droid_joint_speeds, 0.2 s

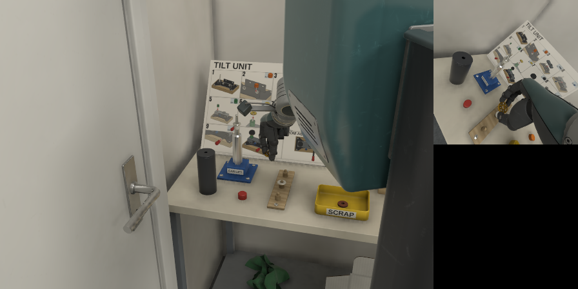R joints 50 26 -78 101 16 -77 76, 536 12 134, 3 1 -100, 100 0 3, 18, tips 15 28 124, 25 61 126, 6 61 125, -10 42 57, -22 42 51. Torso joints 842. Base. Camera -420 279 666, 88 -12 -46, -16 -99 -4

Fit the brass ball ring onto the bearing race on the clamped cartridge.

[0.43, -0.24, 0.10, -0.33, 0.41, -0.08, -0.22, 0.96, 0.000, 0.000, 0.000, 0.000, 0.000, 0.000, 0.000, 0.000, 0.000, 0.000, 0.000, 0.000, 0.000, 0.000, 0.000, 0.002, 0.000, 0.000, 0.00]
